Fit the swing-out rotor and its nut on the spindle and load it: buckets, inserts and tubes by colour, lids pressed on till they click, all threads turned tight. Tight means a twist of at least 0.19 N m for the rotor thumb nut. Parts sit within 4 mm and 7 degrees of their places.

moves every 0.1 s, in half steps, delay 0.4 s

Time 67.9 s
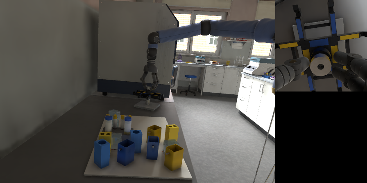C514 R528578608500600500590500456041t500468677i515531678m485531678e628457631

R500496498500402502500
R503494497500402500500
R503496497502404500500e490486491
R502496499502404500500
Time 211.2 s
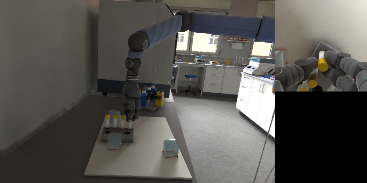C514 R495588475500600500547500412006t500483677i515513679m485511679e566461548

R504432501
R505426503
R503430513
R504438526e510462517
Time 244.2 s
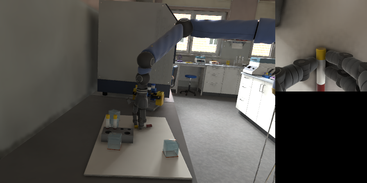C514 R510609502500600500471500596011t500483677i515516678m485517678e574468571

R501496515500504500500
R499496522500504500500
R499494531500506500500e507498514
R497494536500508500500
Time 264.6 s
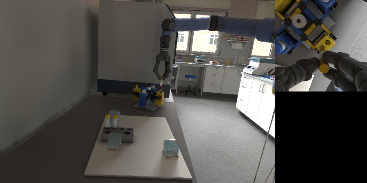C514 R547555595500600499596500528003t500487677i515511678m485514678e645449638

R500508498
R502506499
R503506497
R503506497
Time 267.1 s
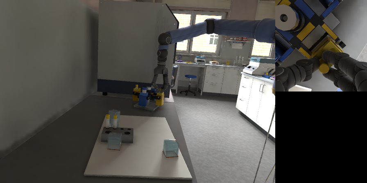C514 R547578595502600500596498529003t500486676i515511678m485513678e638455636

Rt500490501i500511501m500509501
R502498499t500494501i500511501m500508501
R502484499t500499500i500509501m500506501
R504464499i500507502m500503501
R502452492t500502500i500500501m500497500
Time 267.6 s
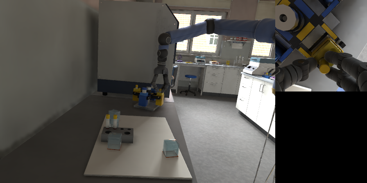C514 R547579595502600500596498529015t500480676i515516677m485519678e638455636

R496452483500498500500t500501500i500497500
R485456468500494500500i500495499m500496499
R475460451500492500500t500499500i500498500
R464466434500490498500i500499500e443472464
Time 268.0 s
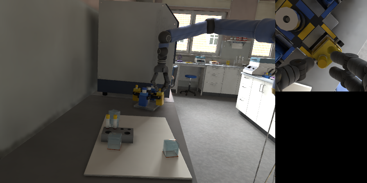C514 R547574595502600500596498529027t500477677i515526678m485526679e639454636

R459472420500488498500e433470455
R452476408500484500500e428476450
R448480399500482502500e421482442
R443484394500482502500e417484435
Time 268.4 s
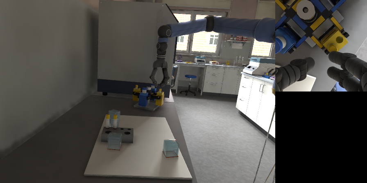C514 R542566587502600499594498533023t500477677i515522678m485522678e636451634

R442488391500482502500e416486428
R442490391500482502500e419488425
R444492392500482502500
R444494392500482502500
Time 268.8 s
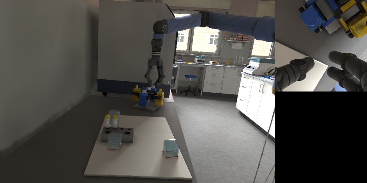C514 R531562568502600500590498544023t500476677i515522678m485522678e620444623

R442494391500482502500
R442496391500482502500e426498406
R444500392500482502500e431498403
R442500391500482502500
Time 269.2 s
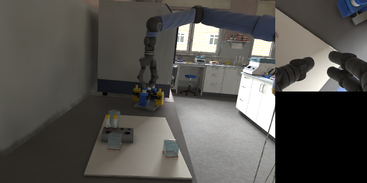C514 R518561544502600500583498556023t500476677i515522678m485522678e602441606

R442502391500482502500
R444506392500482502500
R442508391500482502500
R445512396500482502500
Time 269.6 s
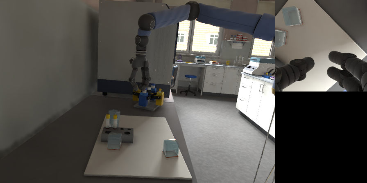C514 R504561521502600501575498566023t500476677i515522678m485522678e587439586

R449514403499484504500
R457518416499486504500
R461524423500486502500e470526404
R466530436500488502500
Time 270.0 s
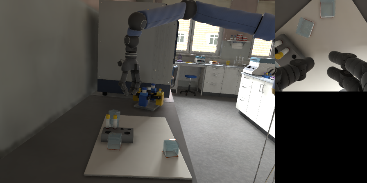C514 R490564495502600500564498577023t500476677i515522678m485522678e572443557

R473534448500492502500
R483538467500494502500
R491534479
R498524489
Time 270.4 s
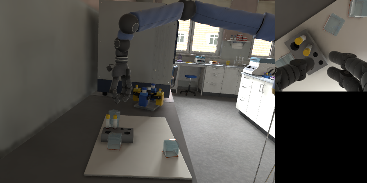C514 R480569479501600500555499583023t500476677i515522678m485522678e565447538

hold
R502498499
hold
hold
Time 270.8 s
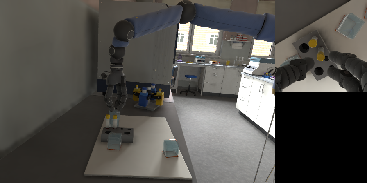C514 R477577474501600500553499585023t500476677i515522678m485522678e563452532

R503510497
R506530493501498502500
R506544493
R503544497t500501500i500499500
R502532499t500505500i500494500m500496500
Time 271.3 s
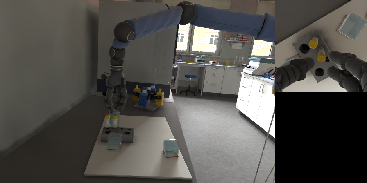C514 R477577474501600500553500585023t500476677i515522678m485522678e563453531

R502514499
Rt500505500i500494500m500496500
R504498499t500505500i500494500m500496500
Rt500505500i500494500m500496500
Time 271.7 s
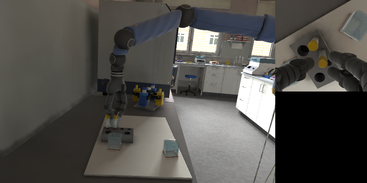C514 R478586473500600501552500585023t500477677i515522678m485522678e563458530

Rt500505500i500494500m500496500
Rt500501499i500494499m500495500
Rt500502499i500498499m500499500
Rt500506498i500496498m500498499
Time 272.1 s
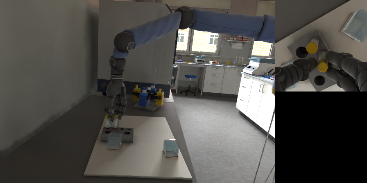C514 R478588473500600501552500585011t500483677i515515678m485517678e562459530

R502482499t500510496i500494497m500496498
R502458499t500511495i500492496m500494497
R502432499t500510496m500493497
R504414499
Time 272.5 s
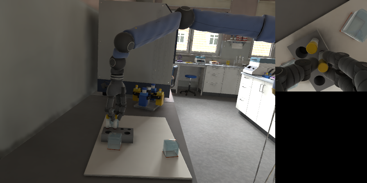C514 R478588473500600501552500585006t500484677i515511679m485514678e562459530

R505412505500502500500m500494498
R506424516500504500500i500491497
R508438527500506500500
R510444537500508498500
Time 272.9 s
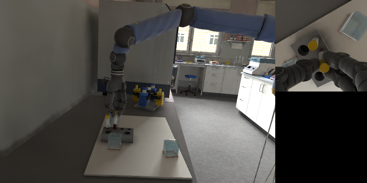C514 R478578473499600501552500585003t500487676i515511678m485514677e564452533

R514450546500510498500
R515450557500512500500
R516456570500514500500e518476552
R517462576500516498500
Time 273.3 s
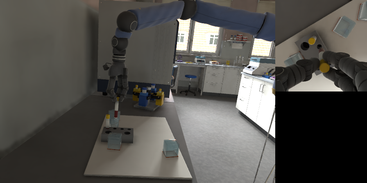C514 R479563478499600500555500583003t500487676i515511678m485514677e566443539

R519466583500518498500
R521470593500520500500
R524472607500520500500
R526478613500522498500
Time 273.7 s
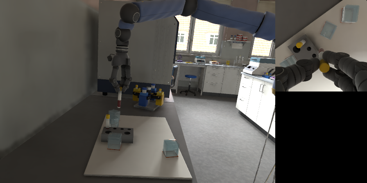C514 R481554491499600500563501578003t500487676i515511678m485514677e571437552

R526482615500524498500
R525486617500524500500e538502573
R525490619500524500500e541500569
R526492622500526498500e539510567
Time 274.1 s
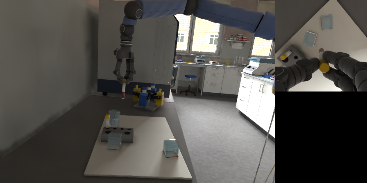C514 R486548513499600500574501568003t500487676i515511678m485514677e579435570

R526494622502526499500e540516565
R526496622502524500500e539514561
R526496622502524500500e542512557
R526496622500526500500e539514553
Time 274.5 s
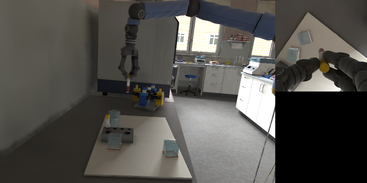C514 R491546539499600500585501553003t500487676i515511678m485514677e589435587

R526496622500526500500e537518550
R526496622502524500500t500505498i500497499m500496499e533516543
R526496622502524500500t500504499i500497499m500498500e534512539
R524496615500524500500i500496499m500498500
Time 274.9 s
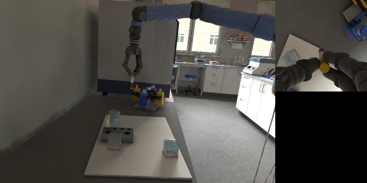C514 R496546566499600500593501536002t500488676i515510678m485514678e600437602

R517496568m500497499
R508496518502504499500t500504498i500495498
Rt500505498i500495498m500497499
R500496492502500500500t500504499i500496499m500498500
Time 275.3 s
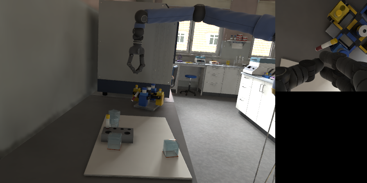C514 R501546590499600500598501520000t500493674i515506676m485509676e607438610

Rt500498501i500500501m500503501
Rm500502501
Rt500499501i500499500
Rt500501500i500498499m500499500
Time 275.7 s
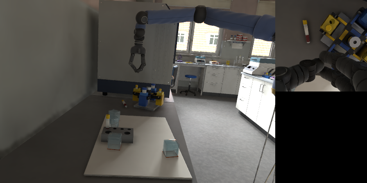C514 R502546599500600500599500514000t500494674i515506677m485508676e609439612

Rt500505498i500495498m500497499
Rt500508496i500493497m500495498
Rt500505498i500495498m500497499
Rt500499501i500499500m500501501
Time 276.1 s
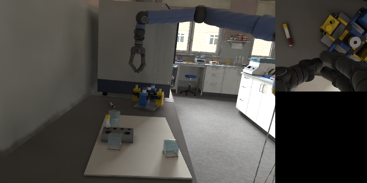C514 R502546599500600500599500514000t500492676i515506678m485509677e610439613

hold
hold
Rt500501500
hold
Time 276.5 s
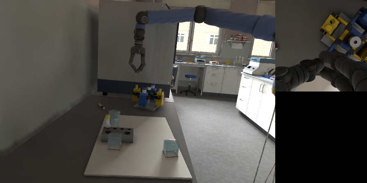C514 R502546599500600500599500514000t500494675i515505677m485507676e609439613

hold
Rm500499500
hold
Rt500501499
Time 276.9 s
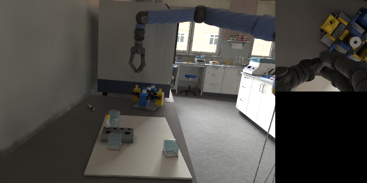C514 R502546599500600500599500514000t500492676i515506678m485509677e609439613

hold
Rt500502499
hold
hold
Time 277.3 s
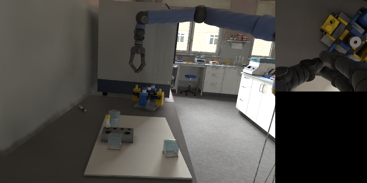C514 R502546599500600500599500514000t500493676i515506678m485508678e609439613

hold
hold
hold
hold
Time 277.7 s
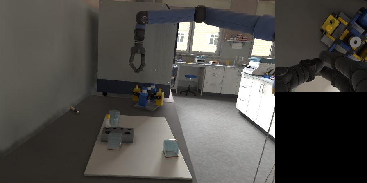C514 R502546599500600500599500514000t500493676i515506678m485508678e609439613

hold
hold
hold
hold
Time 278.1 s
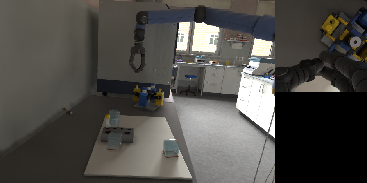C514 R502546599500600500599500514000t500493676i515506678m485508678e609439613

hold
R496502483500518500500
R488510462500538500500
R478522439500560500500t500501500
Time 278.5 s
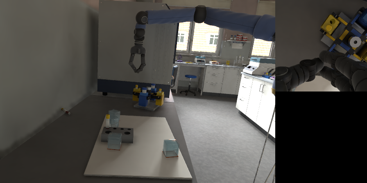C514 R502546599500600500599500514000t500493676i515506678m485508678e609439613

R469528425500576500500
R466532418500584500500t500496500i500503500m500504500
R469532416500586500500t500488501i500512501m500511501e448534452
R469534416500588502500t500483501i500517501m500515501e448534451
